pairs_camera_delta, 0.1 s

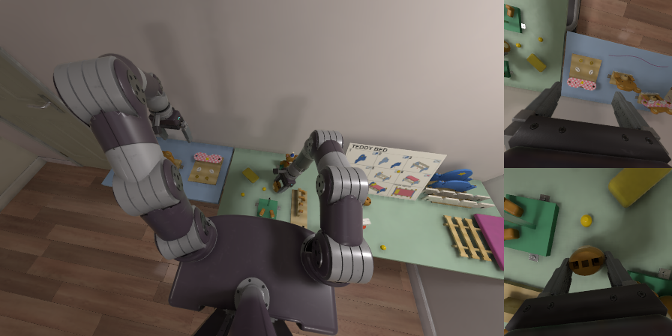R 150 103 958, -36 55 76, -22 -84 50, 61. L -305 -125 684, 0 51 86, -99 -12 7, 94. Base. Camera 909, 0 -51 -86

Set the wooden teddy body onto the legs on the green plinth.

R: position x=+0 y=-7 z=-12 rotation rx=+0.0 ry=-1.1 rz=-1.9 grip=-10 | L: position x=+0 y=+0 z=+0 rotation rx=+0.1 ry=+0.0 rz=+0.0 | base forward=+0 left=+0 turn_left=+0.0
